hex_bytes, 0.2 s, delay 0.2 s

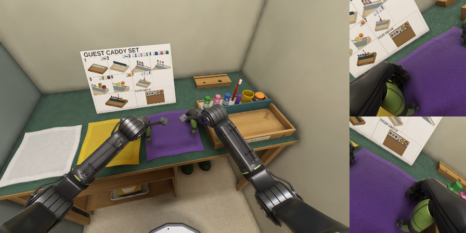R 71 574 451, -14 99 1, -19 -4 98, 56, tips 15 11 124, 21 82 125, 4 82 125, -12 83 122, -28 85 109. L -116 580 413, 13 99 4, 20 2 -98, 55, tips 15 -11 124, 21 -82 125, 4 -82 125, -12 -82 122, -28 -85 109. Base. Head 0 48. Camera 601, 0 75 67, 100 0 0

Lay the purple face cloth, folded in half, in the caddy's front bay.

8027FA81F8008008006AC80080080080080080080080080080080080080080080080180180A8008008006B7800800800800800800800800800800800800800800800800800800800800
